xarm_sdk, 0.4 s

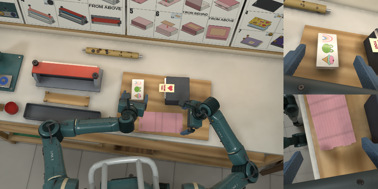R 430 -216 93, -3 36 -93, 100 -6 -6, 110. L 534 5 112, 79 -13 -59, -16 -99 0, 90. Base. Camera 46 -39 1496, 34 1 -94, 4 -100 0
right.set_servo_cartesian([430.2, -216.2, 93.3, -176.5, -21.2, 85.3])
right.set_gripper_position(850)
left.set_servo_cartesian([533.7, 5.3, 111.5, 179.8, -53.5, -8.9])
left.set_gripper_position(695)
base.move(0.0, 0.0, 0.0)

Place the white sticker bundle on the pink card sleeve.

right.set_servo_cartesian([436.7, -217.4, 55.0, -181.0, -9.7, 89.0])
left.set_servo_cartesian([532.9, -8.3, 70.5, 179.9, -46.7, -0.4])
left.set_gripper_position(700)
base.move(0.0, 0.1, 0.0)
